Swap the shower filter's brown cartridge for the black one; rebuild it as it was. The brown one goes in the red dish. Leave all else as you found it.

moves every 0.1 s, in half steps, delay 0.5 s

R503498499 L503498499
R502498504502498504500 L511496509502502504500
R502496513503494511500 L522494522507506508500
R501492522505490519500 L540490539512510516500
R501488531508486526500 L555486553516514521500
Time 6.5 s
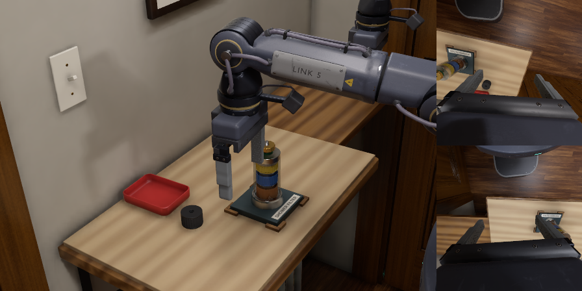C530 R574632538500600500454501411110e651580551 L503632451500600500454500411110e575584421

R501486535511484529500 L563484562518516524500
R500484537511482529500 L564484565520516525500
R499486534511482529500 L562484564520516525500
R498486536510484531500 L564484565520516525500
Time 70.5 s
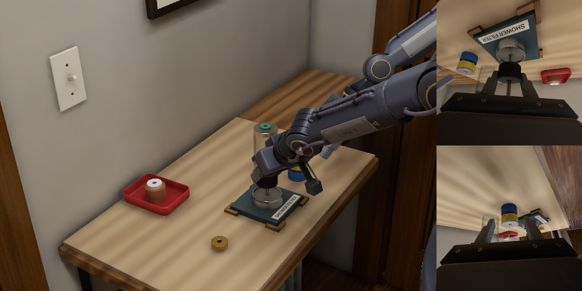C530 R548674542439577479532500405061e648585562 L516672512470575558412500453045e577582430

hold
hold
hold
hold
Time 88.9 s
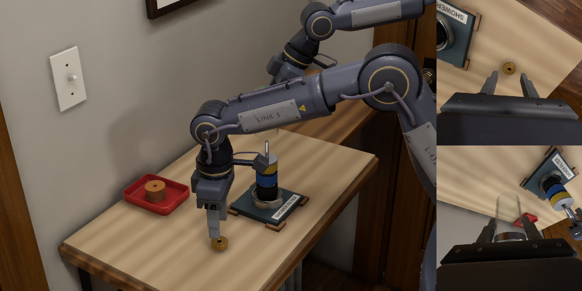C530 R518646543451587497506500400057e625585550 L491678477500600500476500403048e563592459

R496486407498486499500
R499494435500490500500
R500498463
hold
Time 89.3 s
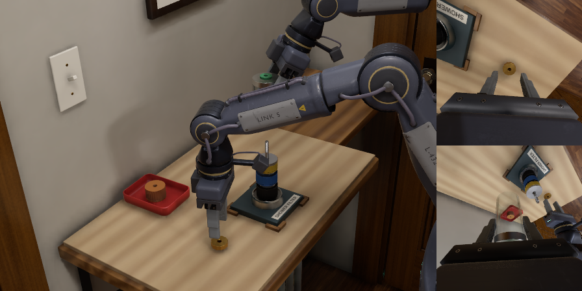C530 R517633527451587493515501401057e624584545 L491678477500600500476500403048e563592459

hold
hold
hold
hold
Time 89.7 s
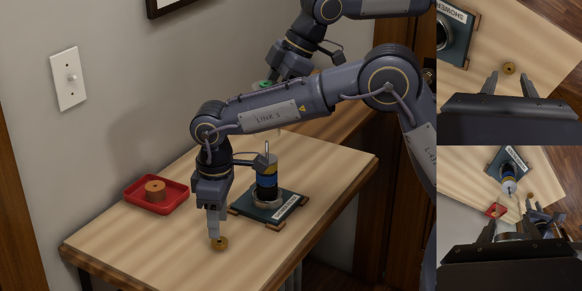C530 R516630509452587489524500403057e620585539 L491678477500600500476500403048e563592459

R504498500
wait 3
R503508502 L503518499
R503522502 L503538499
R502544501499500502500 L502546501
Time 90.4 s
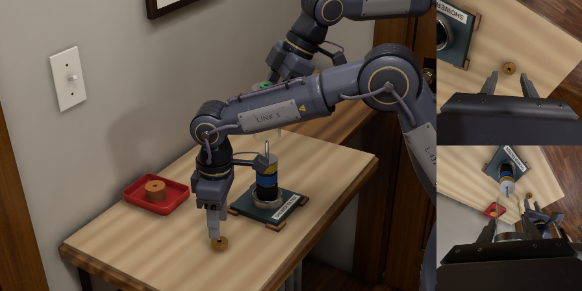C530 R516630509452587489524500403057e620585539 L491678477500600500476500403048e563592459

R503560499 L503540502
R504578500 L502528501
R504586500 L503518499500500500480
R502580501 L503508499
R502564501
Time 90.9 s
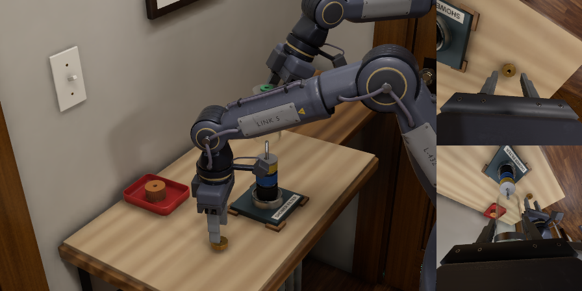C530 R517633510452587489524500403057e620584539 L491682476500600500476500403048e562593459

R503548499 L502500501
R504532500
R504524500
R502522501
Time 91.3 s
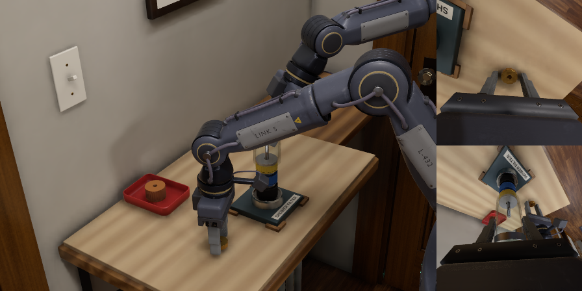C530 R517648510451586488524500403057e619585540 L491688477500600500476500403048e560595460

R502526501
R502526501
R503522499
R503516499500500500515
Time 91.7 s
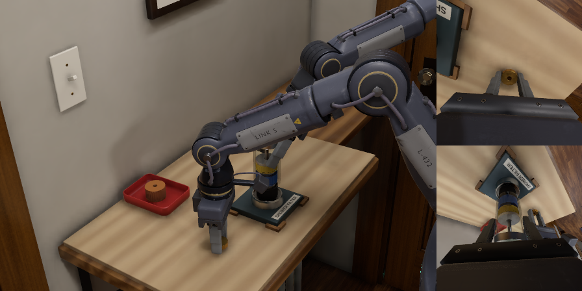C530 R517660509451586488524500403057e617586540 L491689477500600500476500403033e560595461

R503508499
R502502501
hold
L502496501
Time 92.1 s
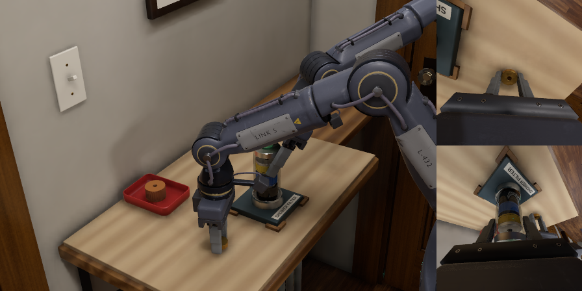C530 R517666510451586488524500403057e615587540 L491689477500600500476500403033e560595461

L503476502
L506452506
L516426516500496500500
R504496500 L525408528500490500500e537478503
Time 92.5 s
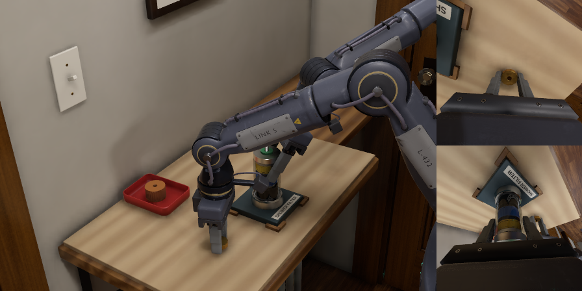C530 R516668510451586488524500403070e614587540 L491689477500600500476500403033e560595461

R515478502 L532398537500488500500
R528456507 L534400538500488500500
R548434514500498500500 L535402539498488499500
R565426524500494500500 L538406545500488500500
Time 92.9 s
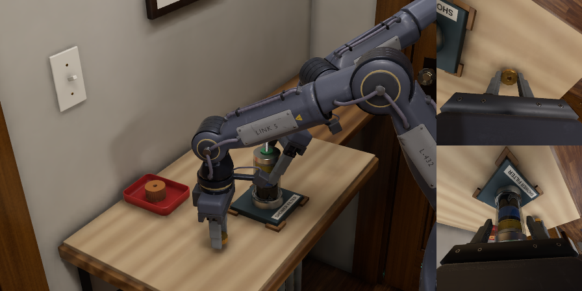C530 R516668510451587488524500403072e614587540 L491684477500600500476500403033e561594460

R580436537499488502500 L546414557500484500500
R593458547498482503500 L555428564500480500500
R596472553499478506500 L561450574500478500500
R595476552499478506500 L563470575500478500500
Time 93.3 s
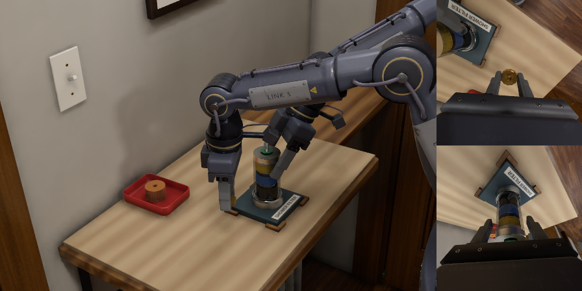C530 R520662511451586488524500403072e621585542 L498663485500600500484500401033e571588459

R577480542498482503500 L554486566500480500500
R559484530499486502500 L543496550501486498500
R531492514500492500500 L523502525501492498500
R511498504 L508502507
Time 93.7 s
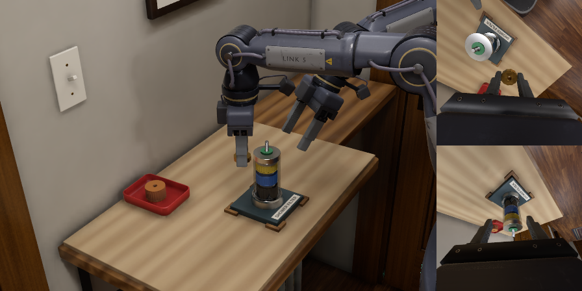C530 R537651519451585482533500406072e642581550 L507646497500600500497500400033e578586462

hold
hold
hold
hold
